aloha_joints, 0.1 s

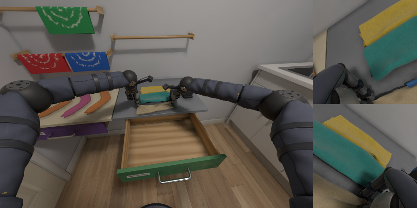R joints 96 28 -103 78 72 -51 52, 688 -104 820, -1 8 -100, 99 15 0, 0, tips 15 39 125, 24 50 125, 6 47 125, -10 41 60, -21 40 54. L joints 101 26 -105 80 76 -71 76, 651 120 840, -15 -10 -98, -94 -30 17, 0, tips 15 -38 125, 24 -48 125, 8 -48 126, -10 -43 56, -22 -41 51. Torso joints 533. Base. Head 0 39. Camera 136 0 1256, 78 0 -63, 0 -100 0
[1.768, 0.451, -1.836, 1.388, 1.329, -1.242, 1.333, 0.00, 0.015, -0.038, 0.125, 0.024, -0.048, 0.125, 0.008, -0.048, 0.126, -0.010, -0.043, 0.056, -0.022, -0.041, 0.051, 1.673, 0.495, -1.800, 1.354, 1.256, -0.895, 0.908, 0.00, 0.015, 0.039, 0.125, 0.024, 0.050, 0.125, 0.006, 0.047, 0.125, -0.010, 0.041, 0.060, -0.021, 0.040, 0.054, 0.533, 0.000, 0.000, 0.000, -0.001, 0.681]

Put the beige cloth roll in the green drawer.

[1.765, 0.451, -1.841, 1.396, 1.306, -1.232, 1.349, 0.00, 0.016, -0.054, 0.120, 0.021, -0.040, 0.122, 0.006, -0.040, 0.122, -0.010, -0.042, 0.056, -0.021, -0.041, 0.051, 1.673, 0.495, -1.800, 1.353, 1.257, -0.895, 0.908, 0.00, 0.015, 0.045, 0.124, 0.023, 0.045, 0.124, 0.006, 0.045, 0.124, -0.010, 0.041, 0.060, -0.021, 0.040, 0.054, 0.533, 0.000, 0.000, 0.000, -0.002, 0.681]
